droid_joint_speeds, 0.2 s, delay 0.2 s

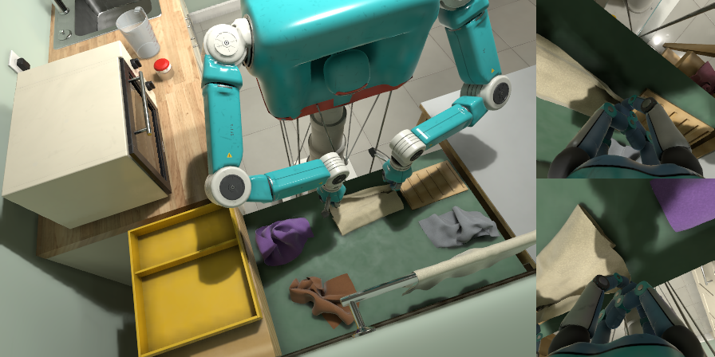R joints 59 29 -96 108 54 -71 -95, 284 -91 799, 0 1 -100, -97 -24 0, 0, tips 0 -3 119, -17 0 77, 0 9 122, 12 0 98. L joints 28 27 -64 111 36 -95 65, 282 118 798, 0 1 -100, -99 16 0, 0, tips 0 1 118, -17 0 77, 0 -10 123, 12 0 98. Torso joints 539. Base. Camera 670 -264 1773, -48 0 -88, 25 96 -14

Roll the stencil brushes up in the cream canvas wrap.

[0.04, 0.03, 0.03, 0.06, 0.04, -0.03, 0.00, 1.00, 0.000, 0.000, 0.000, 0.000, 0.000, 0.000, 0.000, 0.000, 0.000, 0.000, 0.000, 0.000, 0.03, 0.05, -0.03, 0.11, 0.04, -0.04, 0.08, 1.00, 0.000, 0.000, 0.000, 0.000, 0.000, 0.000, 0.000, 0.000, 0.000, 0.000, 0.000, 0.000, -0.001, 0.000, 0.000, 0.00]
